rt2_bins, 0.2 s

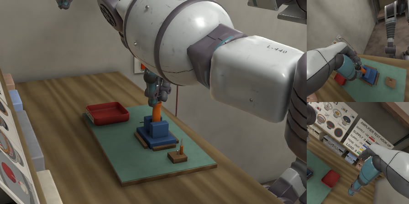R 535 -450 315, 0 0 -100, 100 0 0, 119, tips 21 -14 152, 30 130 154, 6 130 155. L 490 -205 126, 0 0 -100, 81 59 0, 18, tips 22 -38 153, 34 -76 155, 9 -76 154. Camera 963 510 451, -51 -78 -37, -84 54 2

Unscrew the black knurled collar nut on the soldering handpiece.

0 128 128 128 128 128 128 0 128 128 128 128 128 128 128 128 128 128 128 128 127 129 194 227 128 127 128 128 126 127 128 130 128
